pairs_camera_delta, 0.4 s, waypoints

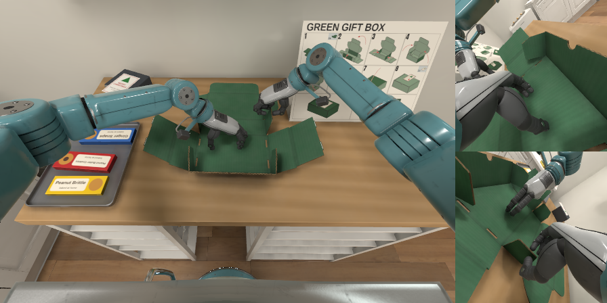R 135 -122 656, 0 46 89, -100 -3 2, 8, tips 18 29 106, 18 62 108, 6 43 74. L -4 -19 621, 1 58 82, -100 8 -5, 69, tips 16 -3 124, 22 -88 125, 5 -87 125. Base. Head 0 54. Camera 510, 0 -58 -81

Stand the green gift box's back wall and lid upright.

R: position x=+0 y=-1 z=+2 rotation rx=+0.0 ry=+0.1 rz=+0.0 grip=-8 thumb thumb_x=+0 thumb_y=+5 thumb_z=+0 index index_x=+1 index_y=-8 index_z=+0 middle middle_x=+0 middle_y=+0 middle_z=+0 | L: position x=-3 y=+9 z=+11 rotation rx=-0.3 ry=+0.0 rz=+0.1 grip=-1 thumb thumb_x=-1 thumb_y=-2 thumb_z=+0 index index_x=+0 index_y=-1 index_z=+0 middle middle_x=+0 middle_y=-1 middle_z=+1
